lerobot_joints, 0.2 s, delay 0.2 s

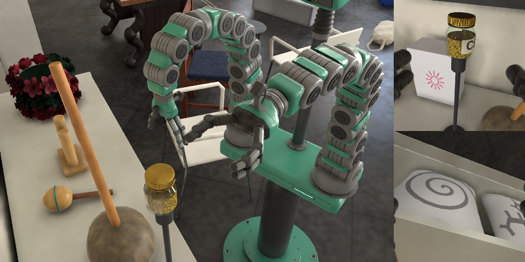R joints 0 4 2 17 -4 33 -91, 514 -235 74, 0 0 -100, 0 100 0, 126, tips 0 -75 146, 12 74 147, -12 74 147. L joints -7 4 3 14 1 10 83, 783 165 426, 98 -13 -14, -13 -99 0, 99, tips 0 59 146, 12 -57 147, -12 -57 146. Camera 1177 459 889, -58 -49 -64, -64 77 -1
{"right_j1.pos": -0.5, "right_j2.pos": 3.6, "right_j3.pos": 1.9, "right_j4.pos": 17.3, "right_j5.pos": -3.8, "right_j6.pos": 33.3, "right_j7.pos": -90.9, "right_grip.pos": 100, "right_thumb_x.pos": 0.0, "right_thumb_y.pos": -74.9, "right_thumb_z.pos": 145.6, "right_index_x.pos": 11.5, "right_index_y.pos": 73.6, "right_index_z.pos": 146.7, "right_middle_x.pos": -11.5, "right_middle_y.pos": 73.6, "right_middle_z.pos": 146.7, "left_j1.pos": -7.1, "left_j2.pos": 4.4, "left_j3.pos": 2.8, "left_j4.pos": 13.9, "left_j5.pos": 1.5, "left_j6.pos": 9.8, "left_j7.pos": 83.1, "left_grip.pos": 78, "left_thumb_x.pos": 0.0, "left_thumb_y.pos": 58.7, "left_thumb_z.pos": 145.5, "left_index_x.pos": 11.5, "left_index_y.pos": -57.1, "left_index_z.pos": 146.6, "left_middle_x.pos": -11.5, "left_middle_y.pos": -57.5, "left_middle_z.pos": 146.4}

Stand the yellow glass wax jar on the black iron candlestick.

{"done": true}
